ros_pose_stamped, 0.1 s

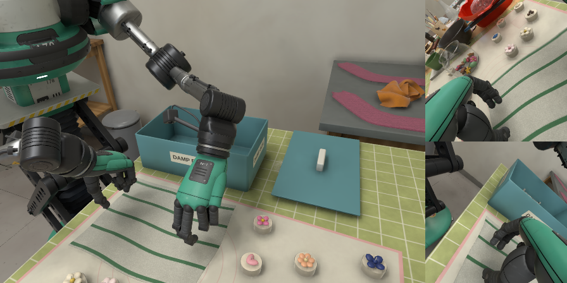R 394 -79 53, 0 1 -100, -21 98 1, 39, tips 15 20 124, 24 74 125, 6 74 125, -10 40 66, -21 39 60. L 588 -39 48, 0 1 -100, -21 98 1, 39, tips 15 -20 124, 24 -74 125, 6 -74 125, -10 -40 66, -21 -39 59. Base. Camera 848 -298 458, -53 66 -53, 80 60 -5
right_pose: {position: {x: 0.3943, y: -0.0793, z: 0.0531}, orientation: {x: 0.108, y: -0.994, z: -0.003, w: 0.001}}
right_gripper: {position: 0.0389}
right_thumb: {thumb_x: 0.0151, thumb_y: 0.0200, thumb_z: 0.1244}
right_index: {index_x: 0.0236, index_y: 0.0737, index_z: 0.1254}
right_middle: {middle_x: 0.0065, middle_y: 0.0741, middle_z: 0.1252}
right_ring: {ring_x: -0.0098, ring_y: 0.0400, ring_z: 0.0665}
right_little: {little_x: -0.0214, little_y: 0.0392, little_z: 0.0599}
left_pose: {position: {x: 0.5883, y: -0.0390, z: 0.0479}, orientation: {x: 0.105, y: -0.995, z: -0.003, w: 0.002}}
left_gripper: {position: 0.0393}
left_thumb: {thumb_x: 0.0152, thumb_y: -0.0197, thumb_z: 0.1244}
left_index: {index_x: 0.0238, index_y: -0.0739, index_z: 0.1251}
left_middle: {middle_x: 0.0065, middle_y: -0.0741, middle_z: 0.1253}
left_ring: {ring_x: -0.0102, ring_y: -0.0398, ring_z: 0.0660}
left_little: {little_x: -0.0215, little_y: -0.0393, little_z: 0.0592}
base: {forward: 0.0000, left: 0.0000, turn_left: 0.000}

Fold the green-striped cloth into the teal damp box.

right_pose: {position: {x: 0.3932, y: -0.0790, z: 0.0357}, orientation: {x: 0.108, y: -0.994, z: -0.003, w: 0.001}}
right_gripper: {position: 0.0388}
right_thumb: {thumb_x: 0.0152, thumb_y: 0.0196, thumb_z: 0.1244}
right_index: {index_x: 0.0238, index_y: 0.0731, index_z: 0.1256}
right_middle: {middle_x: 0.0065, middle_y: 0.0734, middle_z: 0.1254}
right_ring: {ring_x: -0.0099, ring_y: 0.0400, ring_z: 0.0666}
right_little: {little_x: -0.0212, little_y: 0.0392, little_z: 0.0600}
left_pose: {position: {x: 0.5880, y: -0.0382, z: 0.0304}, orientation: {x: 0.105, y: -0.994, z: -0.003, w: 0.002}}
left_gripper: {position: 0.0391}
left_thumb: {thumb_x: 0.0151, thumb_y: -0.0200, thumb_z: 0.1244}
left_index: {index_x: 0.0238, index_y: -0.0735, index_z: 0.1256}
left_ring: {ring_x: -0.0104, ring_y: -0.0399, ring_z: 0.0660}
left_little: {little_x: -0.0206, little_y: -0.0388, little_z: 0.0594}
base: {forward: 0.0001, left: 0.0000, turn_left: 0.000}
